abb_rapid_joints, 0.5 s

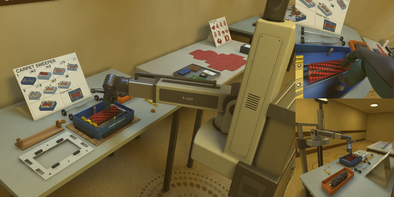R joints -21 86 101 -35 -73 74, 679 144 109, 1 1 -100, 69 -72 -1, 25, tips 15 27 122, 23 67 123, 7 68 123, -9 32 78, -19 32 70. Torso joints 710. Base. Camera -285 1101 912, 52 -71 -48, -78 -62 8
MoveAbsJ [-21.2,85.7,101.1,-34.9,-72.5,74.3], vmax, fine, tool0;
g_MoveTo 25.4;
Set_thumb [15.3,27.2,121.6];
Set_index [23.4,67.3,122.8];
Set_middle [6.7,68.0,122.9];
Set_ring [-9.0,31.6,77.8];
Set_little [-18.6,32.2,70.0];
Set_torso [709.5];
Set_base [0.0,0.0,0.0];

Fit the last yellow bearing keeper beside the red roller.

MoveAbsJ [-4.2,85.5,56.4,-5.2,-48.9,9.9], vmax, fine, tool0;
g_MoveTo 25.3;
Set_thumb [15.4,27.1,121.6];
Set_middle [6.6,67.8,122.2];
Set_ring [-9.1,31.5,77.5];
Set_little [-18.1,32.5,70.5];
Set_base [0.0,-0.2,0.0];
